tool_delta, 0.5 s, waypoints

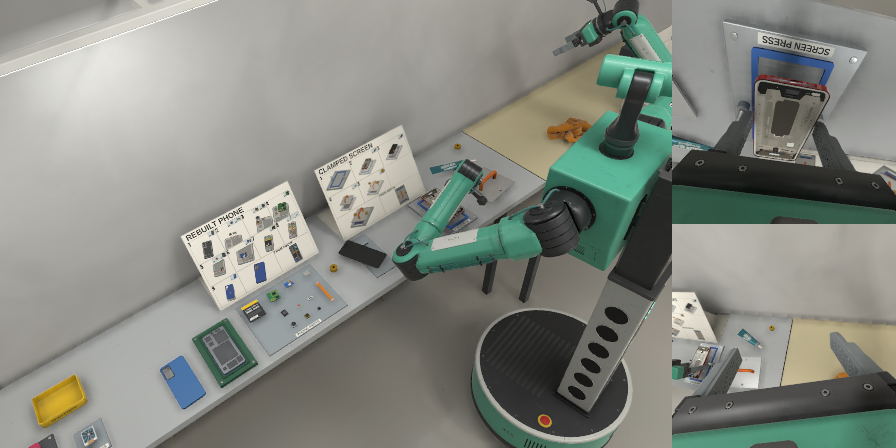R 697 882 1658, -63 65 43, 60 5 80, 110. L 283 1291 1341, -22 93 30, -81 0 -58, 75. Base. Camera 1357, -7 71 70, 100 9 0

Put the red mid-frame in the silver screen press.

R500500500500500500500 L506498517500501500496
